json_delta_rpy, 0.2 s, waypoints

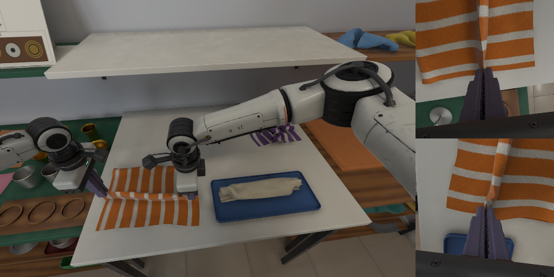R 422 -9 853, 2 0 -100, 100 -9 2, 2. L 479 269 852, 2 0 -100, -100 8 -2, 2. Base. Head -10 45. Camera 150 -14 1367, 70 -12 -71, -17 -99 0

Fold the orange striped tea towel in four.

{"right": {"position": {"x": -5.9, "y": 0.0, "z": -5.0}, "rotation": {"roll": 0.0, "pitch": 0.3, "yaw": 0.0}, "grip": 0.00}, "left": {"position": {"x": -4.8, "y": -0.2, "z": -4.0}, "rotation": {"roll": 0.3, "pitch": 1.5, "yaw": 0.0}, "grip": 0.00}, "base": {"forward": 0.4, "left": -0.1, "turn_left": 0.0}, "head": {"pan": 0.9, "tilt": 0.4}}
